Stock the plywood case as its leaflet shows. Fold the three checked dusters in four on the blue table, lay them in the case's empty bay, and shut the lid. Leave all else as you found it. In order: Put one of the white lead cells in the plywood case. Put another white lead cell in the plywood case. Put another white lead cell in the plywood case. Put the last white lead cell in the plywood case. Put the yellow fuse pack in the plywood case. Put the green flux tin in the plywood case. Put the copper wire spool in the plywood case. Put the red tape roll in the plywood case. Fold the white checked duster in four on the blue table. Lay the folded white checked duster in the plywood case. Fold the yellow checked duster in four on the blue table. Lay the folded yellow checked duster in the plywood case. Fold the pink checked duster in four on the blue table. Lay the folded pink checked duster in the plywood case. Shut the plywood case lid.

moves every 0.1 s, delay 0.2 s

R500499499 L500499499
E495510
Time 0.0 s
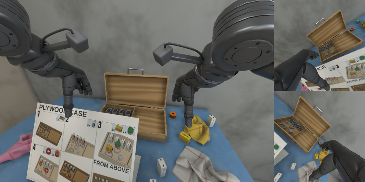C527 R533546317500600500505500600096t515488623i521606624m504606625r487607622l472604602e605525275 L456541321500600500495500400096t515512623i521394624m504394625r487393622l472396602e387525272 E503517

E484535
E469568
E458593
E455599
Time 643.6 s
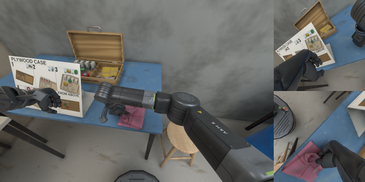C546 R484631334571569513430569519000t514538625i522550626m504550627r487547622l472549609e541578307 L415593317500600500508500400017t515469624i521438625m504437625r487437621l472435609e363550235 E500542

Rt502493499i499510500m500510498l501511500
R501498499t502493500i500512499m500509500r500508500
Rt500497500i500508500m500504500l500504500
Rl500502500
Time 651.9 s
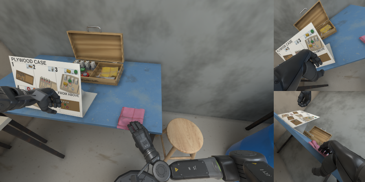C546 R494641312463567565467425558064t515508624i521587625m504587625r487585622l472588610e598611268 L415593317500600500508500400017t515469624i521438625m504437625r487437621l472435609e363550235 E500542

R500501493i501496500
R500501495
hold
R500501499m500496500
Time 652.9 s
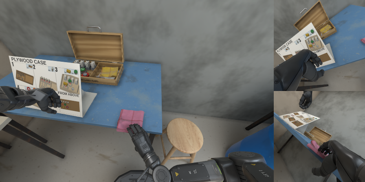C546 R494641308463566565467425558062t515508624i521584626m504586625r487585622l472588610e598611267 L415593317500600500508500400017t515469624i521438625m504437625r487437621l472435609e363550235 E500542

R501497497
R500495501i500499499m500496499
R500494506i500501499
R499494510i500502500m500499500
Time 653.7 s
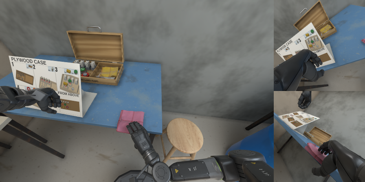C546 R493639311463567564467426558061t515508624i521585625m504583625r487585622l472588610e598611268 L415593317500600500508500400017t515469624i521438625m504437625r487437621l472435609e363550235 E500542

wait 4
R501500501
hold
hold
hold
R501498501t500505500i500495500m500496500r500496500l500499500
R500497502m500495500r500495500l500498500
R499496503t500505500i500495500m500495500r500495500l500498499
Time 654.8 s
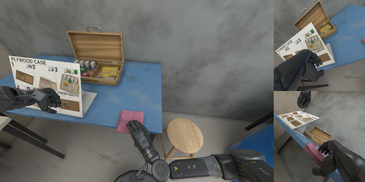C546 R493639312463567564467426558062t515508624i521585625m504585625r487585622l472588610e598610269 L415593317500600500508500400017t515469624i521438625m504437625r487437621l472435609e363550235 E500542

R499497502t500504500i500495500m500495500r500495500l500497499
R499497502t500504500i500495500m500495500r500495500l500497500
R499497502t500504500i500495500m500495500r500494500l500495500
R499496502t500504500i500495500m500496500r500494500l500495500
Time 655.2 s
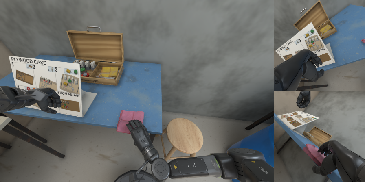C546 R493637313463567564467426558048t515514624i521577625m504578625r487578622l473584609e597610270 L415593317500600500508500400017t515469624i521438625m504437625r487437621l472435609e363550235 E500542

R500496501t500504500i500495500m500496500r500494500l500496500
R501496500t500504500i500495500m500496500r500494500l500495500
R501497500t500504500i500495500m500496500r500494500l500495500
R501497500t500504500i500495500m500496500r500494500l500495500
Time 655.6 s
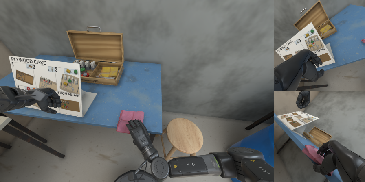C546 R492636313463567564467426558038t515519624i521571625m504573625r487571622l473578609e597610270 L415593317500600500508500400017t515469624i521438625m504437625r487437621l472435609e363550235 E500542

R501497500t500504500i500495500m500496500r500494500l500495500
R501497500t500505500i500495500m500496500r500494500l500495500
R501497500t500505500i500495500m500496500r500494499l500495500
R501497500t500505500i500495500m500496500r500494499l500495500
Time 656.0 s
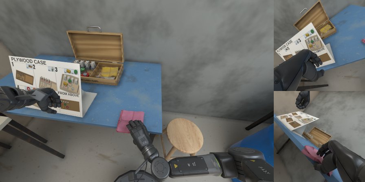C546 R492635313463567564467426558027t515524624i521564625m504567625r487563622l472571609e597610270 L415593317500600500508500400017t515469624i521438625m504437625r487437621l472435609e363550235 E500542

R501497500t500505500i500495500m500496500r500494500l500495500e500497504
Rt500505500i500495500m500496500l500495500
Rt500505500i500495500m500496500r500495500l500495500
Rt500505500i500494500m500495500r500494500l500495500
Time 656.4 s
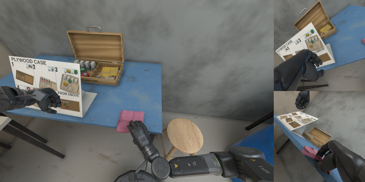C546 R492634313463567564467426558015t515530625i521558626m504562625r487555622l472564609e597610271 L415593317500600500508500400017t515469624i521438625m504437625r487437621l472435609e363550235 E500542

Rt500506500i500494500m500495500r500494500l500495500
Rt500506500i500493499m500495500l500495500
Rt500507499i500492498m500495500l500495500
Rt500508499i500494498m500495500l500494500
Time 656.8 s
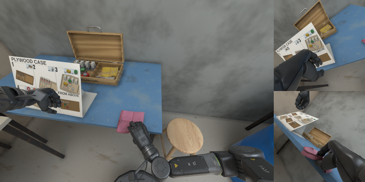C546 R492634313463567564467426558006t515534625i521554627m504556625r487549622l472558609e597609271 L415593317500600500508500400017t515469624i521438625m504437625r487437621l472435609e363550235 E500542

Rt500504499m500495500l500494500
Rm500494500l501495500
Rt500507498m500498499
Rt501517495i499492497m500497497
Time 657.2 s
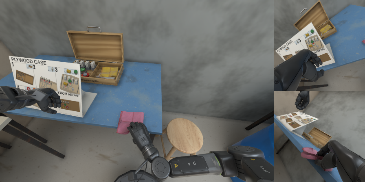C546 R492634313463567565467426558003t515534626i522553626m504552626r487548622l472551610e597609271 L415593317500600500508500400017t515469624i521438625m504437625r487437621l472435609e363550235 E500542

Rt502525491i498487495m501495496
Rt503529488i498484493m501493496
Rt503528489
hold
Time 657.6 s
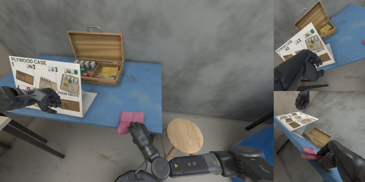C546 R492634313463567565467426558001t515537625i522554627m504552626r487548622l473549609e597609271 L415593317500600500508500400017t515469624i521438625m504437625r487437621l472435609e363550235 E500542

Ri496484494
hold
R500497499
R500492497
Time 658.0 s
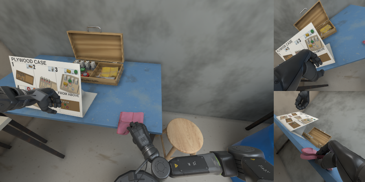C546 R492634313463567565467426558001t516537625i524553627m504553626r487548622l473549609e597609271 L415593317500600500508500400017t515469624i521438625m504437625r487437621l472435609e363550235 E500542

R501487497
R502484498
R503481501500501500500
R505478503500502500500
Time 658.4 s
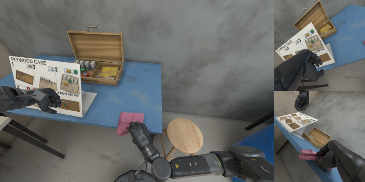C546 R492631312463567564467426558001t516537625i524552626m504553626r487548622l473549609e597609271 L415593317500600500508500400017t515469624i521438625m504437625r487437621l472435609e363550235 E500542

R507476506499503500500e501493508
R508473508499504500500e501492510
R509473511500504500500e501491510
R510474513500504500500
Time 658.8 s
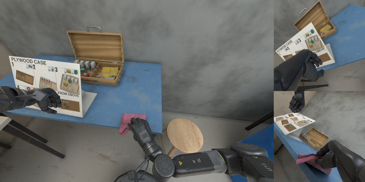C546 R494622313465568565468426560001t516537625i524552626m504553626r487548622l473549609e598607273 L415593317500600500508500400017t515469624i521438625m504437625r487437621l472435609e363550235 E500542

R513476517499504500500
R515478521499505499500
R518480525500506499500
R519482528500507500500e507484510
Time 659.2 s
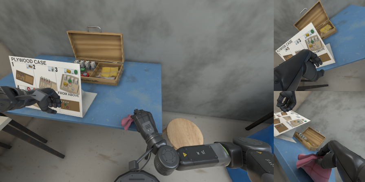C546 R498612319469568566472427562001t516537625i524552626m504553626r487548622l473549609e600604277 L415593317500600500508500400017t515469624i521438625m504437625r487437621l472435609e363550235 E500542

R521483530499507500500
R521483532499507500500
R521484531499506500500
R522484532500506500500
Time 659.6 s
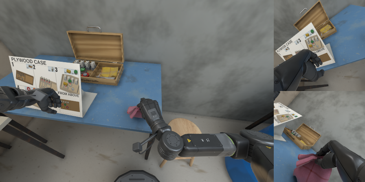C546 R506605330476569568477428565001t516537625i524552626m504553626r487548622l473549609e603597280 L415593317500600500508500400017t515469624i521438625m504437625r487437621l472435609e363550235 E500542

R522483532500506500500e508482507
R521483532500507500500e507482508
R521483531499507500500
R522484531499507500500
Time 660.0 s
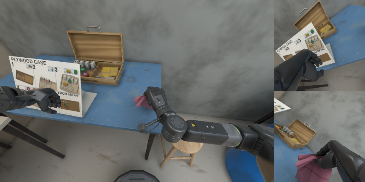C546 R514599343481569570482428567001t516537625i524552626m504553626r487548622l473549609e606591282 L415593317500600500508500400017t515469624i521438625m504437625r487437621l472435609e363550235 E500542

R522484531499506500500
R522483531500506500500
R516487522500505500500
R508493511
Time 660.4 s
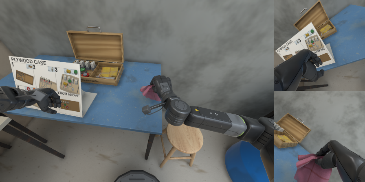C546 R523593356488570570488429569001t515537625i524552626m504553626r487548622l473549609e608585284 L415593317500600500508500400017t515469624i521438625m504437625r487437621l472435609e363550235 E500542

hold
hold
hold
hold
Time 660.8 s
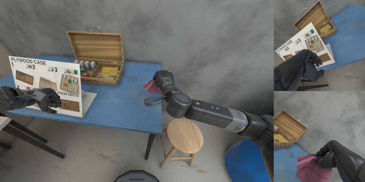C546 R526591360490570570491429570001t515537625i524552626m504553626r487548622l473549609e609583285 L415593317500600500508500400017t515469624i521438625m504437625r487437621l472435609e363550234 E500542

hold
hold
hold
hold
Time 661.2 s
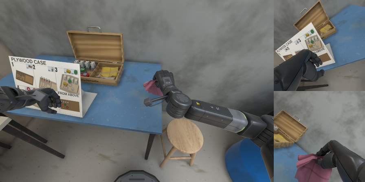C546 R526591360490570570491429570001t515537625i524552626m504553626r487548622l473549609e609583285 L415593317500600500508500400017t515469624i521438625m504437625r487437621l472435609e363550234 E500542

hold
hold
hold
hold
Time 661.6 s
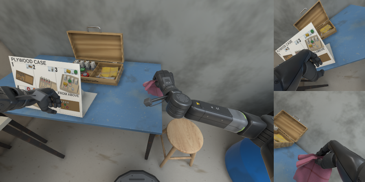C546 R525591360490570570491429570001t515537625i524552626m504553626r487548622l473549609e609583285 L415593317500600500508500400017t515469624i521438625m504437625r487437621l472435609e363550235 E500542

hold
B507504506
B518511516
B530519527
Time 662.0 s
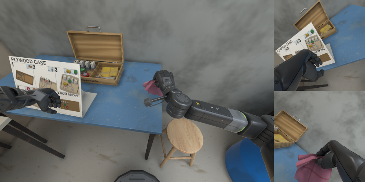C546 R525591360490570570491429570001t515537625i524552626m504553626r487548622l473549609e609583285 L415593317500600500508500400017t515469624i521438625m504437625r487437621l472435609e363550235 E500542

R497502505499500499500 B541526536
R497501504 B549532543
B552535546
B552535547
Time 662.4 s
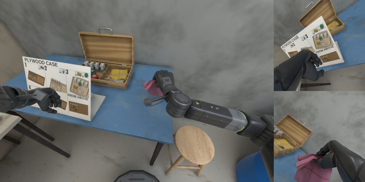C546 R525591361490570570490429570001t515537625i524552626m504553626r487548622l473549609e610583282 L414593318500600500508500400017t515469624i521438625m504437625r487437621l472435609e364550235 E500542

B549532544
B542527538
B533521529
B520513518
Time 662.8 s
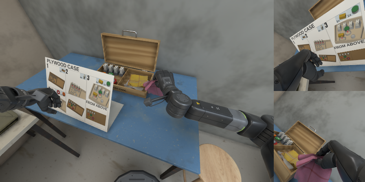C547 R526591360491571570490429570001t516537625i524552626m504553626r487548622l473549609e611583281 L415593317500600499508499400017t515469624i521438625m504437625r487437621l472435609e365550233 E500542

hold
hold
hold
hold
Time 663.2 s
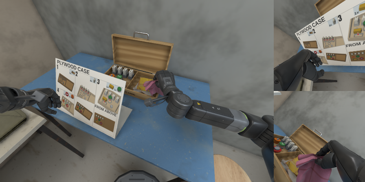C547 R526591359491571570490429570001t516537625i524552626m504553626r487548622l473549609e610583284 L416593316500600500508500400017t515469624i521438625m504437625r487437621l472435609e364549233 E500542

hold
hold
hold
hold
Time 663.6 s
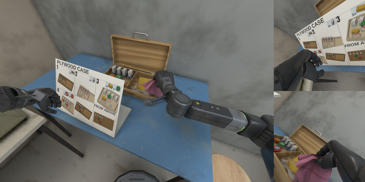C546 R525591360491571570490429570001t516537625i524552626m504553626r487548622l473549609e608583285 L415593317500600500508500400017t515469624i521438625m504437625r487437621l472435609e363550234 E500542

hold
hold
hold
hold
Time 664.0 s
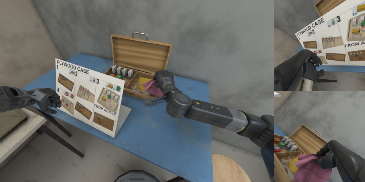C546 R525591360491571570490429570001t516537625i524552626m504553626r487548622l473549609e608583286 L415593317500600500508500400017t515469624i521438625m504437625r487437621l472435609e363550235 E500542

hold
hold
hold
hold
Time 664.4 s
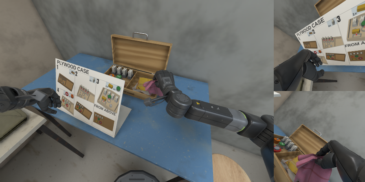C546 R526591360491571570490429570001t516537625i524552626m504553626r487548622l473549609e609583285 L415593317500600500508500400017t515469624i521438625m504437625r487437621l472435609e363550234 E500542

hold
hold
hold
hold
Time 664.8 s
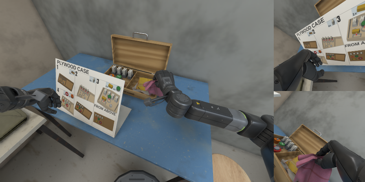C546 R526591360491571570490429570001t516537625i524552626m504553626r487548622l473549609e609583285 L415593317500600500508500400017t515469624i521438625m504437625r487437621l472435609e363550234 E500542

hold
hold
hold
hold
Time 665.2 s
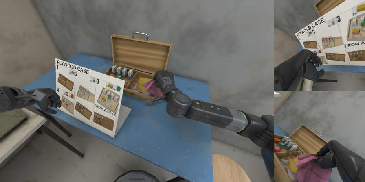C546 R526591360491571570490429570001t516537625i524552626m504553626r487548622l473549609e609583285 L415593317500600500508500400017t515469624i521438625m504437625r487437621l472435609e363550234 E500542

hold
hold
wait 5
R498497505494501503500
R496494511487501506500
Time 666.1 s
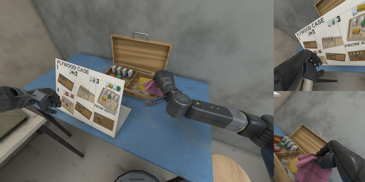C546 R526591360491571570490429570001t516537625i524552626m504553626r487548622l473549609e609583285 L415593317500600500508500400017t515469624i521438625m504437625r487437621l472435609e363550234 E500542

R494492515484501507500
R494493515483501507500
R494493514483502507500
R495493513483502507500
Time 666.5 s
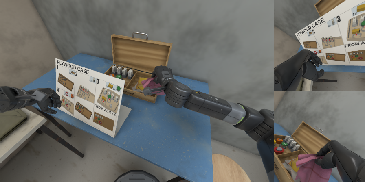C546 R523589364486580558496441581001t516537625i524552626m504553626r487548622l473549609e606580289 L415593317500600500508500400017t515469624i521438625m504437625r487437621l472435609e363550234 E500542

R495493514483502508500e489485514
R494493514483501508500
R495493514484501508500
R495495513483501507500
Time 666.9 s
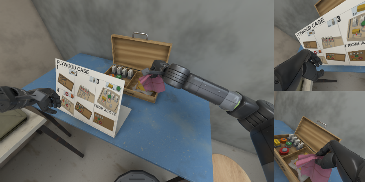C546 R521588369478590538503462592001t515537625i524552626m504553626r487548622l473549609e601576295 L415593317500600500508500400017t515469624i521438625m504437625r487437621l472435609e363550234 E500542

R496496512483501507500
R495497511484501507500
R495499510484501507500
R496501509484500507500t503529488i495484493m500492496
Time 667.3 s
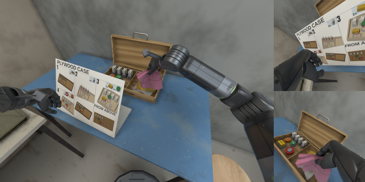C546 R518586373469594517507485599001t515536625i524552626m504553626r487548622l473549609e596571300 L415593317500600500508500400017t515469624i521438625m504437625r487437621l472435609e363550234 E500542

R497501509483500507500
R496501509483500507500
R496501509484500507500m501493497
R496501509484500507500
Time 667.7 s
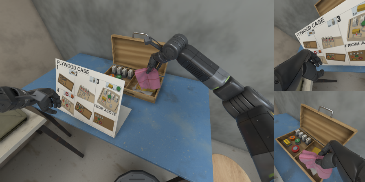C546 R515587376460592495508508599000t513537625i516554626m504551625r487548622l473549609e589569304 L415593317500600500508500400017t515469624i521438625m504437625r487437621l472435609e363550234 E500542

R496502509483501507500
R496502509483501507500
R496502509484500507500t504528489
R496502508485500507500
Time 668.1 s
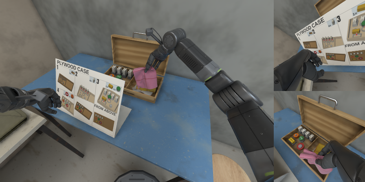C546 R513588379452584475506532595000t513537625i516554626m504551625r487548622l473549609e581566308 L415593317500600500508500400017t515469624i521438625m504437625r487437621l472435609e363550234 E500542

R497501504490500505500
hold
hold
hold
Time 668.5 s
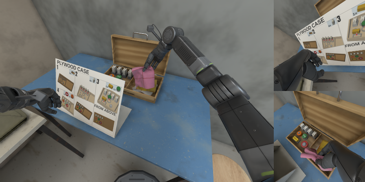C546 R511588382445574461502548587000t513537625i516554626m504552625r487548622l473549609e571563310 L415593317500600500508500400017t515469624i521438625m504437625r487437621l472435609e363550234 E500542

hold
hold
hold
hold
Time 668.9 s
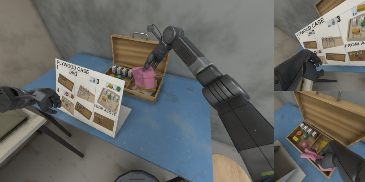C546 R511588382445574461503548588000t513538625i516554626m504552625r487548622l473549609e571563311 L415593317500600500508500400017t515469624i521438625m504437625r487437621l472435609e363550234 E500542

R501498499
R501498498
hold
hold
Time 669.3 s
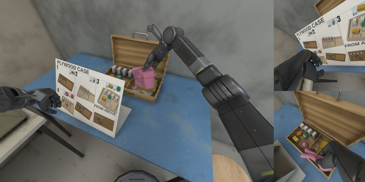C546 R511588382445574461503548588000t513538625i516554626m504552625r487548622l473549609e571563311 L415593317500600500508500400017t515469624i521438625m504437625r487437621l472435609e363550234 E500542

hold
hold
hold
hold
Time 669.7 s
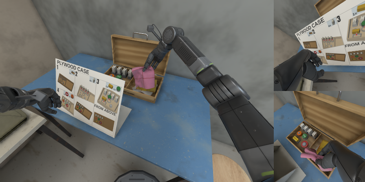C546 R511588381445574461503548588000t513538625i516554626m504552625r487548622l473549609e571563311 L415593317500600500508500400017t515469624i521438625m504437625r487437621l472435609e363550234 E500542

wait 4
R500506501
R499513502501500500500
R498518503502500499500
R499517503503500499500
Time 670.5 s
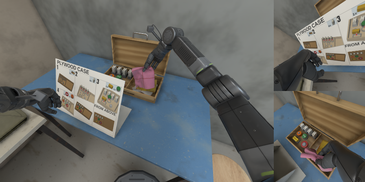C546 R511590382445574461503548588000t513538625i516554626m504552625r487548622l473549609e571563311 L415593317500600500508500400017t515469624i521438625m504437625r487437621l472435609e363550234 E500542

R500515504503500499500
R502514504503500499500
R503513505504500498500
R504513506505500498500e503503499
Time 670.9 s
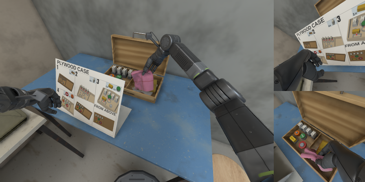C546 R510597384447576464503545589000t513538625i516554626m504552625r487548622l473549609e571566310 L415593317500600500508500400017t515469624i521438625m504437625r487437621l472435609e363550234 E500542

R505512507505500498500
R506511508504501499500
R506511508504501498500
R505511507505500498500
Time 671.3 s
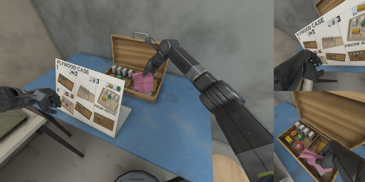C546 R511602387449580468504539592000t513538625i516554626m504552625r487548622l473549609e571568310 L415593317500600500508500400017t515469624i521438625m504437625r487437621l472435609e363550234 E500542

R504511507505500498500
R505511508505500498500
R505511508505500498500
R505510507505500498500
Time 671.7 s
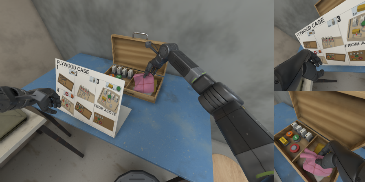C546 R513607390451583473506534594000t513538625i516554626m504552625r487548622l473549609e571570309 L415593317500600500508500400017t515469624i521438625m504437625r487437621l472435609e363550234 E500542

R504507504
hold
hold
hold
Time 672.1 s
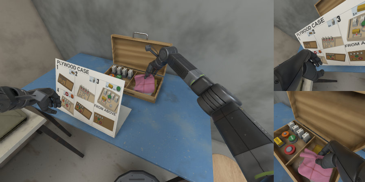C546 R515611393453585477506529596000t513538625i516554626m504552625r487548622l473549609e570571309 L415593317500600500508500400017t515469624i521438625m504437625r487437621l472435609e363550234 E500542

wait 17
R502502503502500500500
R504506506503500499500
R505509507504500498500
R504509507504500498500
